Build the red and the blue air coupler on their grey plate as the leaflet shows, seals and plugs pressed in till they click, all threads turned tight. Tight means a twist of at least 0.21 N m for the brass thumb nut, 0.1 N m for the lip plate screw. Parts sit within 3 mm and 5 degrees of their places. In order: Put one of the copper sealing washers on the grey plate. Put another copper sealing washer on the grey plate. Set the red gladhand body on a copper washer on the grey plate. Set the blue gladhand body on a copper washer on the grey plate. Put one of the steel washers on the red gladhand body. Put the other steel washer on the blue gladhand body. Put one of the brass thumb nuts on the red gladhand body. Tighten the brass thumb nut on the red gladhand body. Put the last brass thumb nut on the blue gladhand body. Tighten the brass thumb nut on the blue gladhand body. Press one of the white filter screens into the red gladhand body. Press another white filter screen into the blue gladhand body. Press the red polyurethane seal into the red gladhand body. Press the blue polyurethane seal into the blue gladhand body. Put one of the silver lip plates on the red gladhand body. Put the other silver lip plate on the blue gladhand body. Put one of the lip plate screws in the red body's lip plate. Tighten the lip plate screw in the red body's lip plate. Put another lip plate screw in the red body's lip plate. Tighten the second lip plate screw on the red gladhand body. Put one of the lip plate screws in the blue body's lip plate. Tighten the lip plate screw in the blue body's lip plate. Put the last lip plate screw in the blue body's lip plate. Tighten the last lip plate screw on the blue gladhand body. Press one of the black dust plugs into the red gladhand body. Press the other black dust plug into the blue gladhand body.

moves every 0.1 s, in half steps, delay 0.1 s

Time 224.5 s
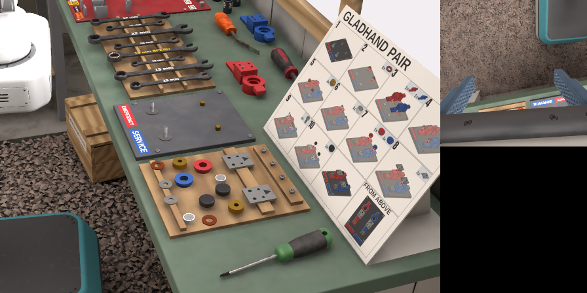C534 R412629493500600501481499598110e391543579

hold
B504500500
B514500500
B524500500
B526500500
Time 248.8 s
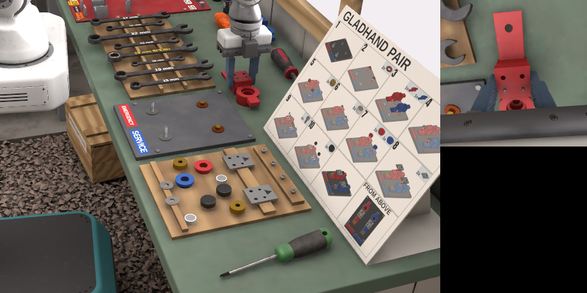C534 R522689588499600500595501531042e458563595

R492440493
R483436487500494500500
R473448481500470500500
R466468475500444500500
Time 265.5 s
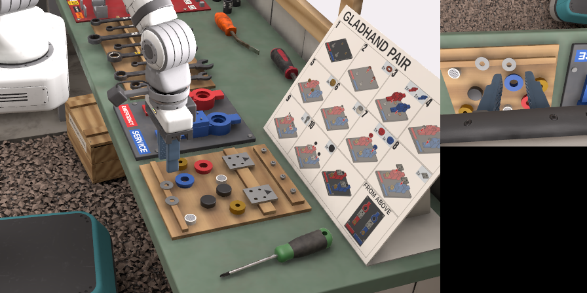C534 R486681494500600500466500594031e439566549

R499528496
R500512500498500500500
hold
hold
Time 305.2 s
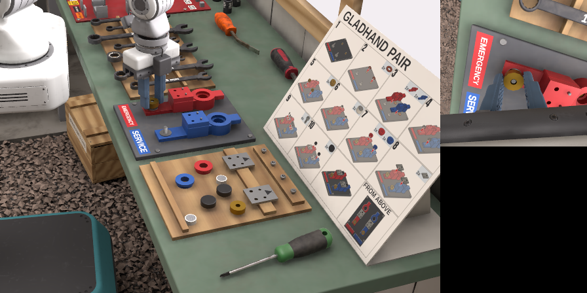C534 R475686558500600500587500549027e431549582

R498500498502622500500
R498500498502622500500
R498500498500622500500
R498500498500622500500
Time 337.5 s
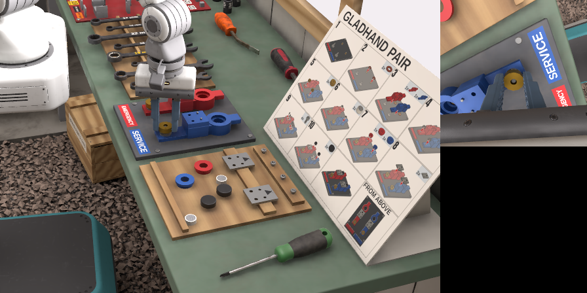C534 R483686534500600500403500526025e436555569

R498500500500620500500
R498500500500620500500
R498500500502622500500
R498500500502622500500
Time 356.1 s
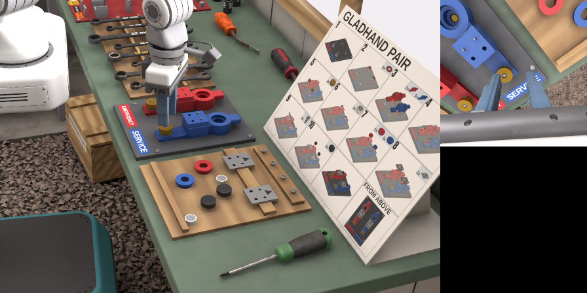C534 R484677529500600500480500402034e433553570

R510498461500420500500
R511500457500420500500
R509500457498420500500
R511500457498422500500
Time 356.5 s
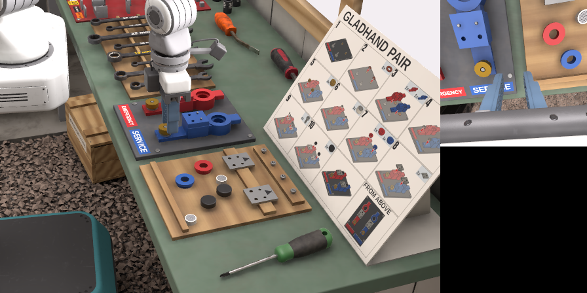C534 R486677521501600500537500407027e434555566

R511500457498422500500
R509500457500420500500
R509500457500420500500
R509498457498422500500
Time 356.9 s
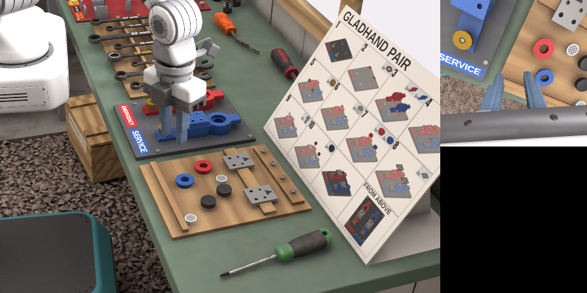C534 R489677510501600500585500448027e437559560

R509500457498422500500
R511500457500420500500
R511500457500420500500
R511498457498420500500
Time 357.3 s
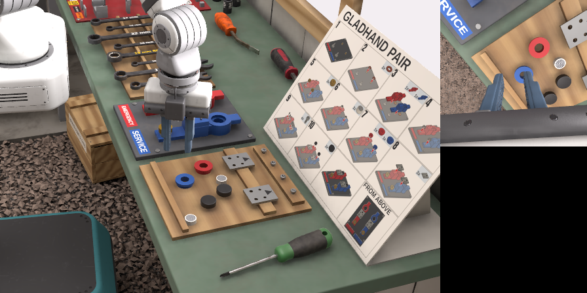C534 R491677501501600500600499503027e439563555

R509498457498420500500
R509500457498420500500
R509500457500422500500
R509500457500422500500
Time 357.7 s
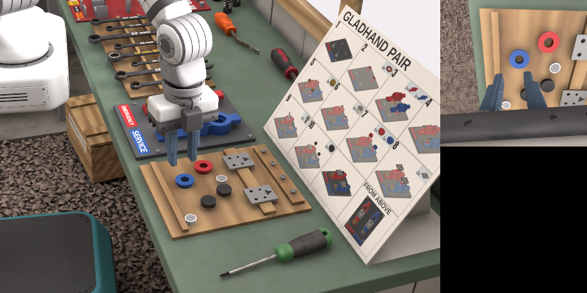C534 R493677493501600500586500551027e440566551

R511500457498420500500
R511500457498420500500
R509500457498422500500
R508502460500422500500
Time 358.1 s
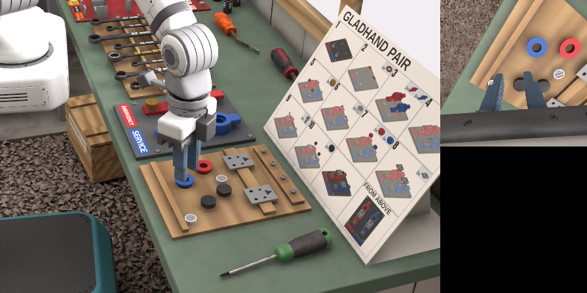C534 R495677483500600500538500593027e443573544

R509502463500420500500
R509506467498422500500
R507514468498436500500
R506524470500452500500
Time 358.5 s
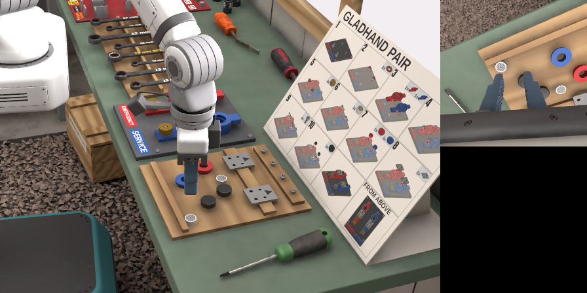C534 R497677476501600500489500599027e444577541

R506536478500472500500
R504542489
R501530496
R500514500
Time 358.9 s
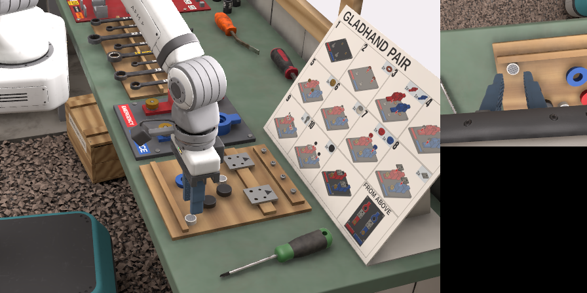C534 R498685472500600500466500594027e446584536

hold
R500500500
hold
hold
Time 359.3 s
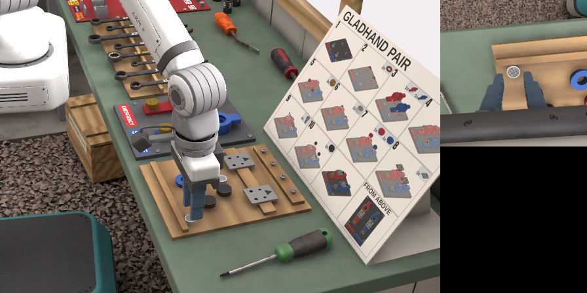C534 R498686472500600500466500594027e447584536

hold
R498510500
R498520500
R498522498500502500500
R498516500
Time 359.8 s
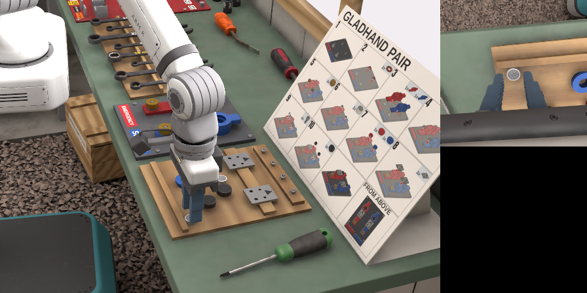C534 R498689471500600500467500594027e447585535

R498508500
hold
hold
R500500500500500500488
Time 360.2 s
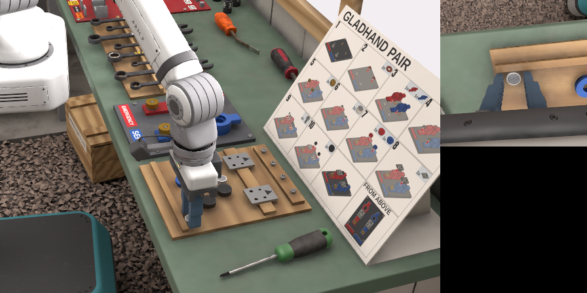C534 R497690471501600500467500595027e447586535

hold
hold
hold
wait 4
R500488500
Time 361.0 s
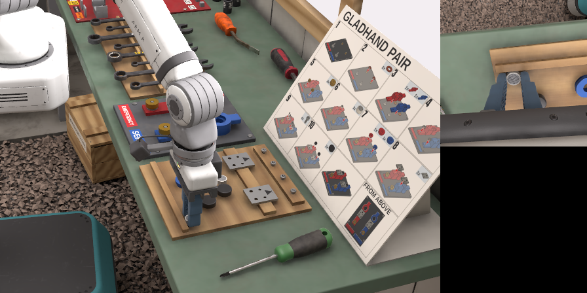C534 R498690471501600500467500595019e447586535

R500472502
R500442510
R501424526
R502436557
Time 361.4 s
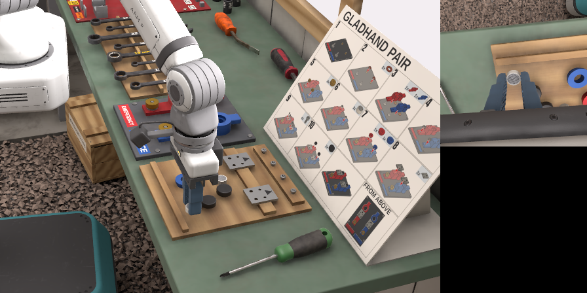C534 R498680474501600500467500595019e445580539

R502464587
R504486605
R505494609
R505498609
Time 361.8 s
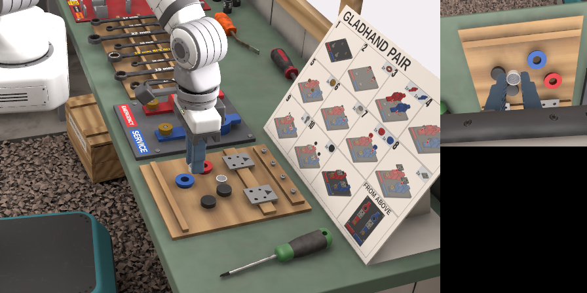C534 R498675491501600499467501595019e443570548

R505500609
R505500611
R505500611
R505500609
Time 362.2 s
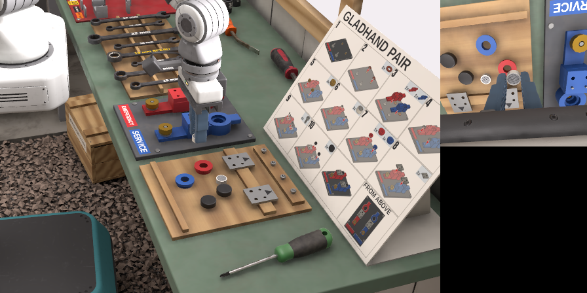C534 R499675517500600499467501595019e441560564

R505500609
R505500609
R505500609
R505500609
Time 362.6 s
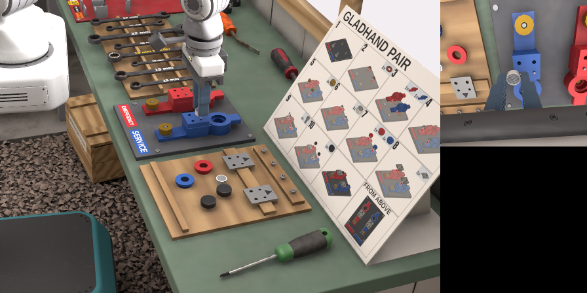C534 R500675537500600499467501595019e440556572

R505502609
R504506607
R505512599
R502524569
